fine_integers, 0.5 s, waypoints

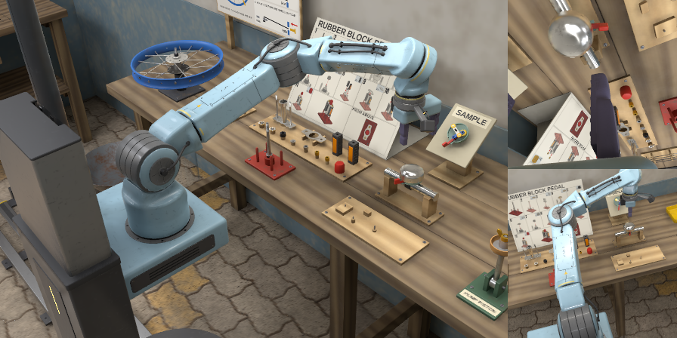R 544 -333 1008, 0 0 -100, -98 22 0, 72. Camera -431 -1065 1768, 49 66 -57, 77 -63 -7
54396,-33271,100825,-19586,24537,57,7162

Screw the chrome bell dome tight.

54398,-33271,101425,-19593,24530,89,7162
